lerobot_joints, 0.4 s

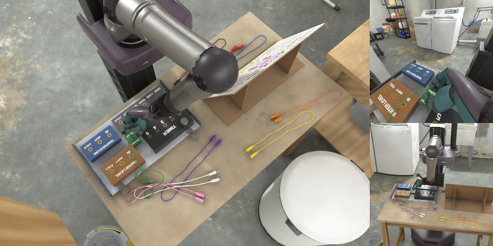R joints -3 80 -4 124 106 -36 80, 196 -176 56, 17 -59 -79, -96 -27 0, 11, tips 15 28 124, 16 65 125, 6 43 74, -10 40 66, -21 39 60. Torso joints 867. Base. Camera 677 -249 1149, -33 21 -92, 63 77 -5
{"j1.pos": -3.0, "j2.pos": 80.0, "j3.pos": -4.5, "j4.pos": 123.5, "j5.pos": 105.8, "j6.pos": -36.0, "j7.pos": 80.0, "grip.pos": 12, "thumb_x.pos": 15.0, "thumb_y.pos": 28.2, "thumb_z.pos": 124.0, "index_x.pos": 15.6, "index_y.pos": 65.1, "index_z.pos": 125.0, "middle_x.pos": 6.3, "middle_y.pos": 43.4, "middle_z.pos": 74.4, "ring_x.pos": -9.8, "ring_y.pos": 40.1, "ring_z.pos": 65.6, "little_x.pos": -21.4, "little_y.pos": 39.1, "little_z.pos": 59.5, "t1.pos": 867.1, "forward.pos": 0.0, "left.pos": 0.0, "turn_left.pos": 0.0}

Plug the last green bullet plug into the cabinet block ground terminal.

{"j1.pos": 2.5, "j2.pos": 70.0, "j3.pos": -2.0, "j4.pos": 124.7, "j5.pos": 109.0, "j6.pos": -40.9, "j7.pos": 61.3, "grip.pos": 11, "thumb_x.pos": 15.0, "thumb_y.pos": 28.7, "thumb_z.pos": 124.0, "index_x.pos": 15.1, "index_y.pos": 64.9, "index_z.pos": 125.1, "middle_x.pos": 6.2, "middle_y.pos": 43.2, "middle_z.pos": 74.3, "ring_x.pos": -9.8, "ring_y.pos": 40.1, "ring_z.pos": 65.5, "little_x.pos": -21.1, "little_y.pos": 39.2, "little_z.pos": 59.6, "t1.pos": 867.1, "forward.pos": 0.1, "left.pos": -0.1, "turn_left.pos": 0.0}
